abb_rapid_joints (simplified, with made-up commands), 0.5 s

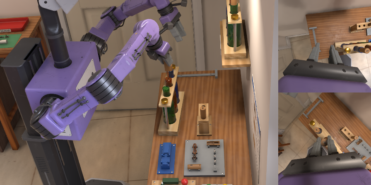R joints 126 6 85 92 95 75 2, 411 166 280, 20 40 -90, 89 -45 -1, 21. L joints -31 82 -118 122 55 117 -25, 426 404 252, 41 -9 -91, -21 -98 0, 34. Torso joints 638. Base. Camera 794 -1325 1288, -26 76 -60, 96 23 -13
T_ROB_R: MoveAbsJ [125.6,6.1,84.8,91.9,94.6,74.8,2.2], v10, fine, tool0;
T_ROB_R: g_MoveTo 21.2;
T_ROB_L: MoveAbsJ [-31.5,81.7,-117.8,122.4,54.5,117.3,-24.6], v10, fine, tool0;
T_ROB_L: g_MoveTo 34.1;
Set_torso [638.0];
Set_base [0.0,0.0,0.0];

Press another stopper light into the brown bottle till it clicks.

T_ROB_R: MoveAbsJ [121.2,6.0,81.2,96.4,90.5,68.3,8.1], v100, fine, tool0;
T_ROB_R: g_MoveTo 1.2;
T_ROB_L: MoveAbsJ [-31.5,81.9,-118.0,122.2,54.7,117.0,-24.6], v10, fine, tool0;
